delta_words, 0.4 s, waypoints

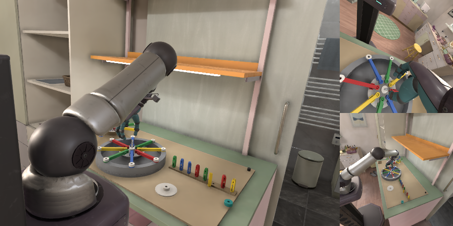R -149 353 898, 8 99 7, -77 10 -62, 43, tips 15 18 124, 23 75 126, 6 76 126, -10 41 66, -22 39 60. Base. Camera 483, 2 26 97, 100 -8 0

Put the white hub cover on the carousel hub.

R right 93 down 8 near 111 tipnear 1 cw 36 tipleft 3 open 1t500500500m500500500r500500499l501500499 B500501500
